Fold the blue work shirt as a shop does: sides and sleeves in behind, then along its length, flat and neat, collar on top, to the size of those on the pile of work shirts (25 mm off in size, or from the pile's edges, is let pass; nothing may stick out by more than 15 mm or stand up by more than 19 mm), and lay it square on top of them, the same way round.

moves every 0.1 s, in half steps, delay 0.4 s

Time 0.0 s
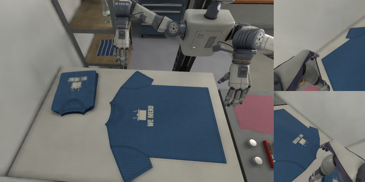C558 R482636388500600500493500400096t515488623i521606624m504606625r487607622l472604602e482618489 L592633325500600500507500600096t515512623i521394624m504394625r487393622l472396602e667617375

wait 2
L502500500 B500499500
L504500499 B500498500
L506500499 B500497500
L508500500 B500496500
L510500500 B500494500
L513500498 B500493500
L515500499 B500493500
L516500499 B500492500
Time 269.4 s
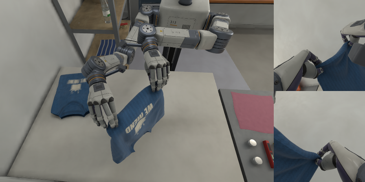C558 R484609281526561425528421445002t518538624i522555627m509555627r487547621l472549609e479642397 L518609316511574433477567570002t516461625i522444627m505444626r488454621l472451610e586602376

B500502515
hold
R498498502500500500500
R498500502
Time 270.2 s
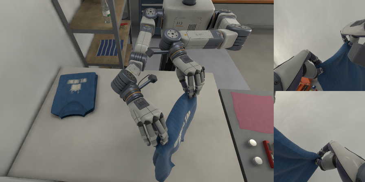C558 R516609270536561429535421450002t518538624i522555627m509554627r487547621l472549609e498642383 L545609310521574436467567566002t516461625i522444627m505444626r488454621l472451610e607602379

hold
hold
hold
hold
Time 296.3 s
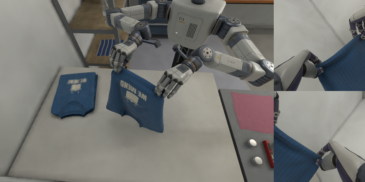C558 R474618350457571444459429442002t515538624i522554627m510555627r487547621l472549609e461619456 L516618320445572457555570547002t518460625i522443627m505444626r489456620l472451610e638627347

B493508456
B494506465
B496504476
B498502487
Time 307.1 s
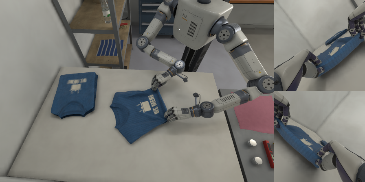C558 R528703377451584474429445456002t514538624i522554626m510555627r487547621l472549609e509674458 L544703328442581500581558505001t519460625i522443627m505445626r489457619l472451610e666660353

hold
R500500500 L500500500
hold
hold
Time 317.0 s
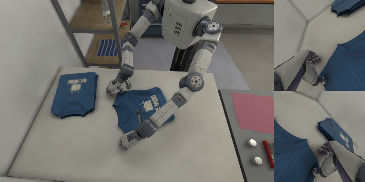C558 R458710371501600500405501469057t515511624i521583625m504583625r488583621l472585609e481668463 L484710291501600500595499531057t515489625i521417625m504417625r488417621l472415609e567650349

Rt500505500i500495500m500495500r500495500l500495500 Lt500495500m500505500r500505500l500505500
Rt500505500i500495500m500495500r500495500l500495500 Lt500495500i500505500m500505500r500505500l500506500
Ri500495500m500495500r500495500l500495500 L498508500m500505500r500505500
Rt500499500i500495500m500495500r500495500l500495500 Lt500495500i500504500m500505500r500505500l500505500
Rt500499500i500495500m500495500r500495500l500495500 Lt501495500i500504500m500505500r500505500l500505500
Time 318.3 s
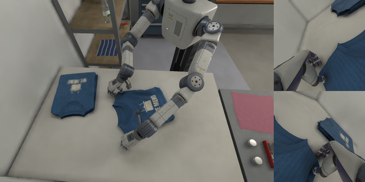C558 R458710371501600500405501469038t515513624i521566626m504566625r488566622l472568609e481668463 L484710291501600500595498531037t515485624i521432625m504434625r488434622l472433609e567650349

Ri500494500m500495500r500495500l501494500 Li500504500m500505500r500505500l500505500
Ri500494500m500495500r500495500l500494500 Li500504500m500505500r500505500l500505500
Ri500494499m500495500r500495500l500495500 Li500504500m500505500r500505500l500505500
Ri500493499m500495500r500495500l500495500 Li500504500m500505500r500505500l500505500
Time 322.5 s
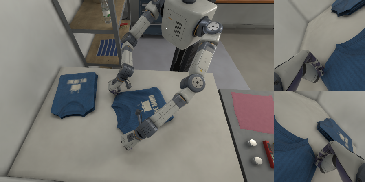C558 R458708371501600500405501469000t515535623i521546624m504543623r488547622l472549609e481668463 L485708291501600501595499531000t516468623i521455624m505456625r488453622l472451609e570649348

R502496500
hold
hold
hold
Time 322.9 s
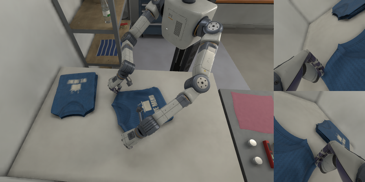C558 R459702372501600500405501469000t515535623i521546624m504543623r488547622l472549609e480667462 L486702291501600500595499531000t516468623i521455624m505456625r488453622l472451609e574648346

hold
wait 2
R500490500 L500492500500500502500
R502480500500500502500 L502480500
R504474501499498504500 L504474501499500504500
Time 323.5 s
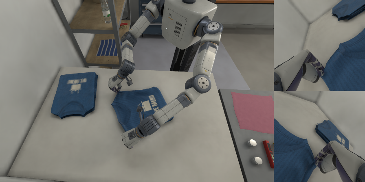C558 R459701372501600500405501469000t515535623i521546624m504543623r488547622l472549609e480666462 L486701291501600501595499531000t516468623i521454624m505456625r488453622l472451609e574648346

R506472501499498504500 L502472502
R506468501499498504500 L504468501497500504500
R506464501499498504500 L506462501497500505500
R509458504499496506500 L508458502498500508500
R516454503496496507500e487484502 L511452504498500508500
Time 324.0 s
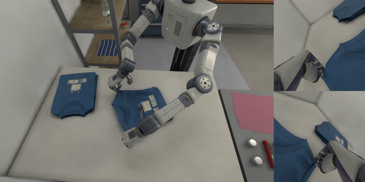C558 R460698372499600500405499468000t515535623i521546624m504543623r488547622l472549609e480665462 L486698291499600500595501531000t516468623i521454624m505456625r488453622l472451609e576647345

R519448506496496509500 L517446506498500510500e547486487
R525442507496494511500 L523442509498502512500e556486487
R531436510495494513500 L533438511495502513500e564488486
R536434513495494513500 L538434512495500515500e568488487
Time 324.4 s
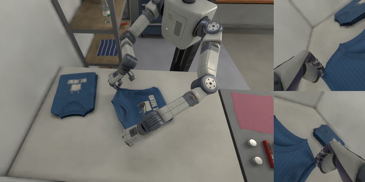C558 R461690372496600499406496466000t515535623i521546624m504543623r488547622l472549609e478663462 L487690291495600498595505531000t516468623i521454624m505456625r488453622l472451609e582646343

R542434515495492513500 L544432513497500516500
R548434516495492513500 L548434516497500514500
R554436517495492515500 L554436517497500514500
R558438518495492515500 L558438518495500513500
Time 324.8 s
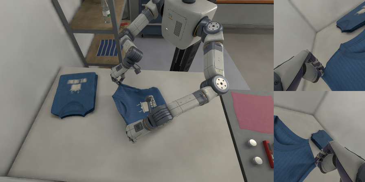C558 R466678374487599495408486463000t515535623i521546624m504543623r488547622l472549609e476660462 L492678293487599495594514530000t516468623i521454624m505455625r488453622l472451609e593643340

R562442519493492513500e499472485 L560442518495500515500
R564446517494492511500e480422490 L561448521497500514500
R563452519494494511500e466368495 L563454521497502514500
R561458523496496511500e476354495 L563458521497502514500
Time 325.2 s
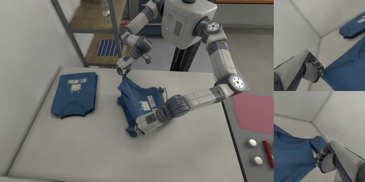C558 R476663377477597489413475458000t515535623i521546624m504543623r488547622l472549609e475656461 L502663296476597492592525530000t516468623i521454624m505455625r488453622l472451609e609640338

R559466522496496509500e498376491 L559468520498500512500
R557472520496494509500e510396490 L558472518498500510500
R551478519496494507500e516410491 L554476517498500510500
R546482515497496505500e520420492 L548480516498500508500
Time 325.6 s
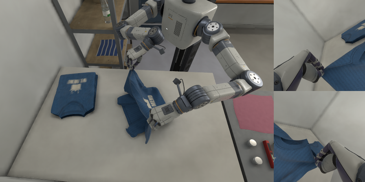C558 R489651381469593482418464455000t515535623i521546624m504543623r488547622l472549609e471639459 L515651301466593489589536529000t516468623i521454624m505455625r488453622l472451609e627636341

R542484515497498504500e525436489 L542486513499500506500
R538488512497498504500e522450490 L537490510499500506500
R533490511499496504500e524454493 L531490508499500506500
R529492510499496504500e524454495 L529492510497502504500
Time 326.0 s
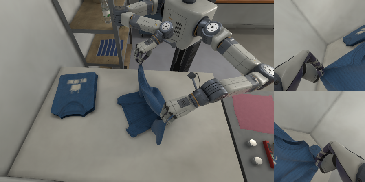C558 R502644385462590477423455454000t515535623i521546624m504543623r488547622l472549609e473612457 L528644305458589486585545528000t516468623i521454624m505455625r488453622l472451609e645629348

R525492509497498504500e522462494 L527494509497502504500
R521496508e520474494 L523496507499500504500
R513498505500500502500 L513498505
hold
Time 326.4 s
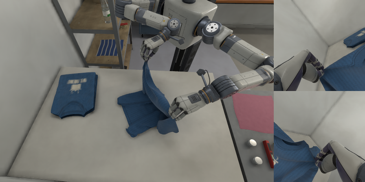C558 R509642388460588475426452453000t515535623i521546624m504543623r488547622l472549609e477604455 L535642307454588485583548528000t516468623i521454624m505455625r488453622l472451609e652625352

hold
hold
hold
hold
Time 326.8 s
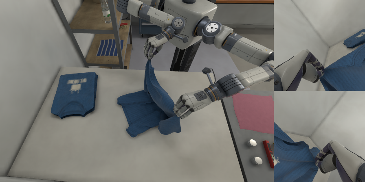C558 R514641389458587473427450453000t515535623i521546624m504543623r488547622l472549609e481598454 L540641309452586484582550527000t516468623i521454624m505455625r488453622l472451609e657622355

hold
hold
hold
hold
hold
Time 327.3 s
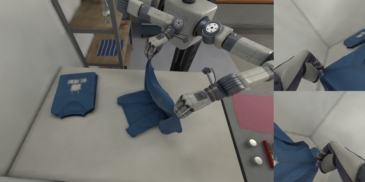C558 R514641389458587473427450453000t515535623i521546624m504543623r488547622l472549609e481598454 L540641309452586485582550527000t516468623i521454624m505455625r488453622l472451609e657622355

hold
hold
hold
hold
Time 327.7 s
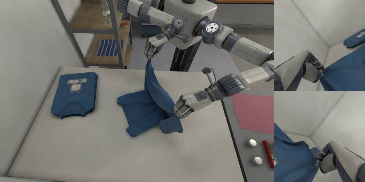C558 R514641389458587473427450453000t515535623i521546624m504543623r488547622l472549609e481598454 L540641309452586485582550527000t516468623i521454624m505455625r488453622l472451609e657622355

hold
hold
hold
hold
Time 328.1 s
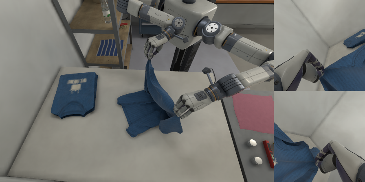C558 R514641389458587473427450453000t515535623i521546624m504543623r488547622l472549609e481598454 L540641309452586485582550527000t516468623i521454624m505455625r488453622l472451609e657622355

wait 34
R498500500 L498500500 B499501500
R496500499 B498502500
R496500499 L498500500
R496500501 L496500499 B498502499
R492500500 L492500500 B497502499
R492500500 L492500500 B497503499
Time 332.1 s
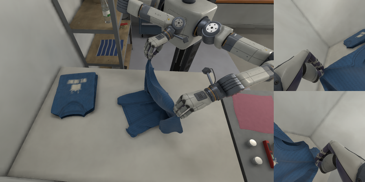C558 R514641389458587473427450453000t515535623i521546624m504543623r488547622l472549609e481598454 L540641309452586485582550527000t516468623i521454624m505455625r488453622l472451609e657622355

R494498501500498500500 L494498501 B497503499
R492500498 L492500498 B496503499
R488500500 L491498502 B495504499
R488500500 L491498502500498500500 B495504499
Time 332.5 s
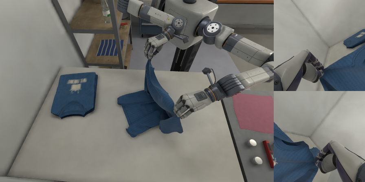C558 R514641389458587473427450453000t515535623i521546624m504543623r488547622l472549609e482598455 L540641309452586485582550526000t516468623i521454624m505455625r488453622l472451609e657623354

R487500502 L490500500 B495505499
R488500500 L488500500 B494505499
R486500497 L486500499 B493505498
R485498501 L487498502 B494506498
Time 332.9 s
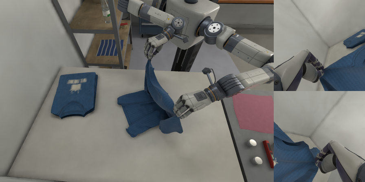C558 R514641389458587473427450453000t515535623i521546624m504543623r488547622l472549609e482598457 L540641309452586485582550526000t516468623i521454624m505455625r488453622l472451609e658624353

R484500501 L488500500 B494506498
R482500498500498500500 L484502499 B493506499
R482500500 L484500501500498500500 B492507498
R482500500 L484500501 B491507498
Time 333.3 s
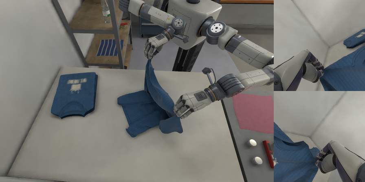C558 R514641389458587473427450453000t515535622i521546624m504543623r488547622l472549609e484598459 L540641309452586485582550527000t516468623i521454624m505455625r488453622l472451609e658625351

R482498500 L484500501 B491507498
R480498500e491494514 L484498501 B491507498
R478500498 L480500500 B491508498
R478500500500498500500 L480500500498498500500 B491508498
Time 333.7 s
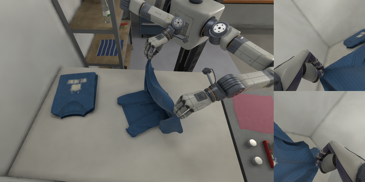C558 R514641389458587473427450453000t515535623i521546624m504543623r488547622l472549609e485598461 L540641308452586485582550527000t516468623i521454624m505455625r488453622l472451609e659627348

R478500498 L480500498 B490508498
R478500500 L480498500 B490509497
R476500499 L480498500 B490509497
R474500497 L478502500500498500500 B489509497
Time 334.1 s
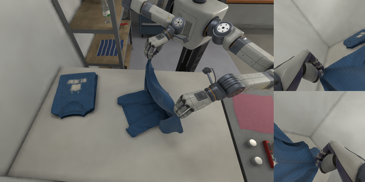C558 R514641389458587473427450453000t515535623i521546624m504543623r488547622l472549609e488598465 L540641309452586485582550526000t516468623i521454624m505455625r488453622l472451609e659629346

R474498499500498500500 L478500500 B489509498
R473500501 L478500500 B488509498
R475500501 L478498500 B488509497
R476498499 L477498502500498500500 B488510497
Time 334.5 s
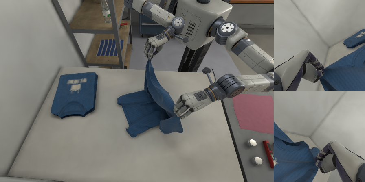C558 R514641389458587473427450453000t515535622i521546624m504543623r488547622l472549609e491599469 L540641309452586484582550526000t516468623i521454624m505455625r488453622l472451609e660631343

R472500496500498500500e492496519 L474500499 B488510497
R472500498 L476502497 B488510497
R470500498 L476500499 B488510497
R470500498 L473500501500498500500t504463482 B487510497
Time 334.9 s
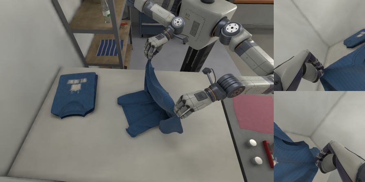C558 R514641389458587473427450453000t515535623i521546624m504543623r488547622l472549609e495599473 L540641309452586484582550526000t516468623i521454624m505455625r488453622l472451609e660634340

R470500498498498500500 L474500499 B486510497
R472498498 L476498499 B487510497
R471498500 L474498499 B487511497
R470502498 L472502498500498500500 B487511497
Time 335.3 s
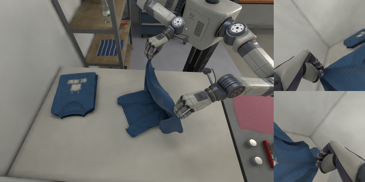C558 R514641389458587473427450453000t515535623i521546624m504543623r488547622l472549609e500599478 L540641309452587485582550526000t516468623i521454624m505455625r488453622l472451609e660636337

R468502496500498500500 L472502498 B486511497
R470500498e494498517 L474498499 B486510497
R469498500 L473498501 B486510497
R470498498 L473500501500498500500 B486511497
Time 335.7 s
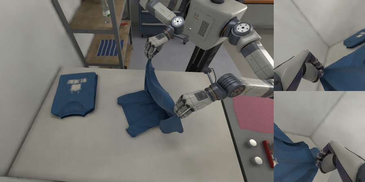C558 R514641389458587473427450453000t515535623i521546624m504543623r488547622l472549609e507601483 L540641309452587485582550526000t516468623i521454624m505455625r488453622l472451609e660638335

R468500496500498500500 L472502496 B486511497
R470500496 L473500494500498502500e472500498 B486511497
R468500498 L472498498e472498498 B486511497
R468500498500498500500 L471498500e472496498 B486510497
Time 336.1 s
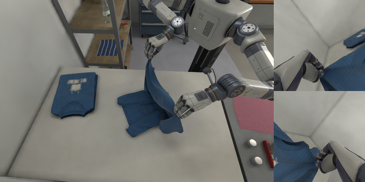C558 R514641389458587473427450453000t515535623i521546624m504543623r488547622l472549609e513602487 L540641309452587485583550526000t516468623i521454624m505455625r488453622l472451609e660639334

R470498498 L474500499500498500500e471502500 B486510497
R468498498 L474498499 B486511496
R468502496 L472502496 B486511496
R472500496500498502500 L474500497500498500500 B486510497
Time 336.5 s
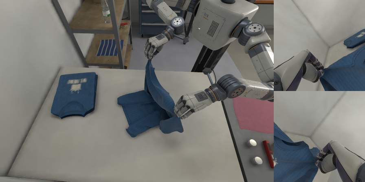C558 R514641389458587473427450453000t515535623i521546624m504543623r488547622l472549609e518602490 L540641308452586485582550527000t516468623i521454624m505455625r488453622l472451609e660639333

R470500498 L474500499 B486510497
R468500498 L474498499 B486510497
R470500496500498500500 L474500497498498500500 B487510497
R472500496e498500508 L474500497 B487510497
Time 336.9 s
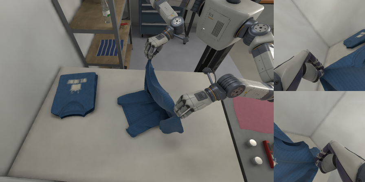C558 R514641389458587473427450453000t515535623i521546624m504543623r488547622l472549609e527604493 L540641308452586485582550527000t516468623i521454624m505455625r488453622l472451609e660640332

R472500496e501494506 L474502497 B486509497
R470498498e499500504 L474498499 B487509497
R472496498498498500500 L476496499500498502500 B487510497
R473500494 L474500497 B487509497
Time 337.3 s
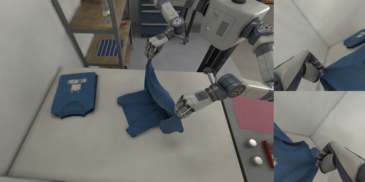C558 R514641389458587473427450453000t515535623i521546624m504543623r488547622l472549609e532605495 L540640309452586484582550526000t516468623i521454624m505455625r488453622l472451609e660640332

R473502494 L474502497500498500500 B487509497
R472498496 L476498497 B488509498
R474498497500498500500 L478500498 B488508498
R474500497 L478500498 B488508497
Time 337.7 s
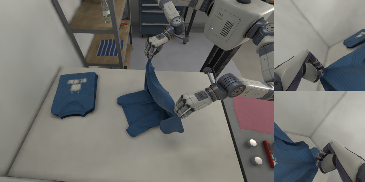C558 R514641389458587473427450453000t515535622i521546624m504543623r488547622l472549609e539605497 L540640309452586484582551526000t516468623i521454624m505455625r488453622l472451609e660640333

R474500499 L478498498500498500500 B488508497
R474500497 L476500497 B488508497
R476500497 L478500498 B489508498
R478500496500498500500e501498496 L480500498 B489508498
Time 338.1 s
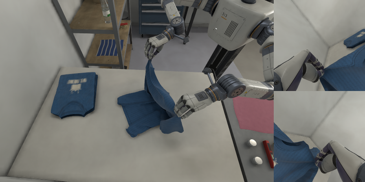C558 R515641389458587473427450453000t515535623i521546624m504543623r488547622l472549609e546607497 L540641309452586484582550526000t516468623i521454624m505455625r488453622l472451609e660640334

R478500496e502494500 L480500496500498500500 B489507498
R478498498 L480500498 B490507497
R480500498 L482498500 B491507498
R478502496 L480500496 B490506498
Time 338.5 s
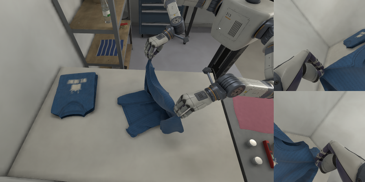C558 R514641389458587473427450453000t515535622i521546624m504543623r488547622l472549609e554608497 L540641309452587485582550526000t516468623i521454624m505455625r488453622l472451609e660639336

R480500496500498502500 L482502496500498500500 B490506498
R482498498 L486498499 B491506498
R482498498 L486498499 B492506498
R482500496 L484498497 B492506498
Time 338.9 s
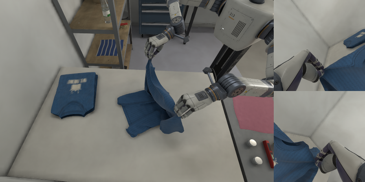C558 R514641389458587473427450453000t515535623i521546624m504543623r488547622l472549609e558607497 L540640309452586485582550526000t516468623i521454624m505455625r488453622l472451609e660638337

R482500496 L484502497 B492505498
R484500499 L486500499 B493504499
R488498500500498500500 L488498500 B494504499
R488500500 L488500500 B494504499
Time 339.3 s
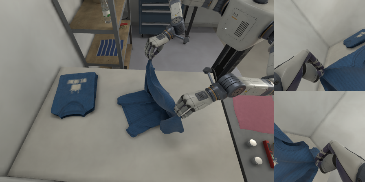C558 R515641389458586473427450453000t515535622i521546624m504543623r488547622l472549609e563608497 L541640309452587485582550527000t516468623i521454624m505455625r488453622l472451609e660637339

R488502498 L489502496500498500500 B494504499
R488500498 L491500496 B495504499
R490498498 L492498498 B495503499
R490500498 L492498500 B495502499
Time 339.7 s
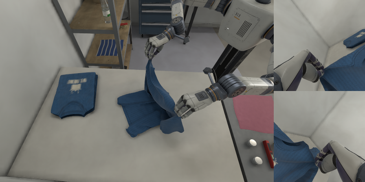C558 R515641389458586473427450453000t515535622i521546624m504543623r488547622l472549609e567609496 L541640309452587485582550526000t516468623i521454624m505455625r488453622l472451609e660636340

R492500500 L493498503 B496503499
R494500499 L494500499 B497503499
R495500495 L495502495 B497502499
R495500497 L494500499
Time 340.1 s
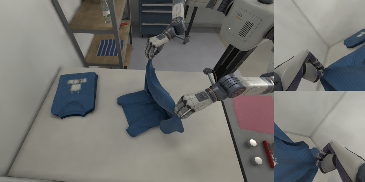C558 R515641389458587473427450453000t515535622i521546624m504543623r488547622l472549609e570610496 L541641308452587485582550527000t516468623i521454624m505455625r488453622l472451609e660635342

B498501500
R495500503 L498500502
hold
L500500498
